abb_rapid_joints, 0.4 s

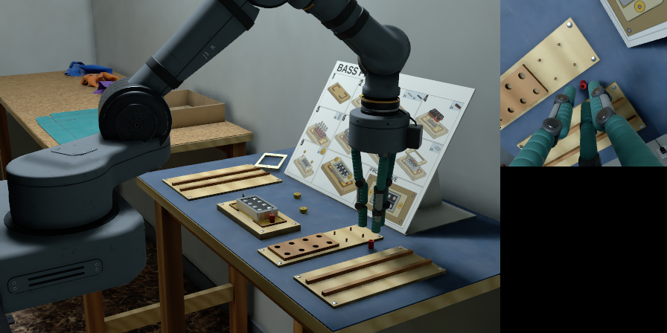R joints -30 46 38 92 -16 58 52, 587 -30 53, 0 0 -100, 99 12 0, 21. Torso joints 731. Base. Camera -104 -839 493, 46 83 -31, 88 -48 -1
MoveAbsJ [-30.0,45.6,38.3,91.9,-15.6,58.4,51.8], vmax, fine, tool0;
g_MoveTo 21.3;
Set_torso [731.4];
Set_base [0.0,0.0,0.0];

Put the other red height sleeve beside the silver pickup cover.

MoveAbsJ [-30.6,46.1,38.6,92.6,-15.1,56.8,52.4], vmax, fine, tool0;
Set_base [0.0,0.1,0.0];
